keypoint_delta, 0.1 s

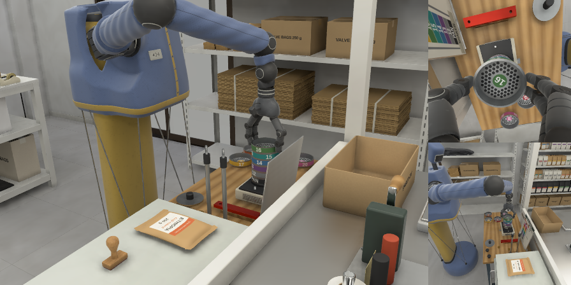R 166 587 1502, -1 100 0, -66 0 75, 101, tips 0 -63 177, 15 62 178, -15 61 178. Base. Camera 1556, -1 36 93, 100 4 0

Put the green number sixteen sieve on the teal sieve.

R500500500504500497497500505t500498500i500502500m500503500 B500500500
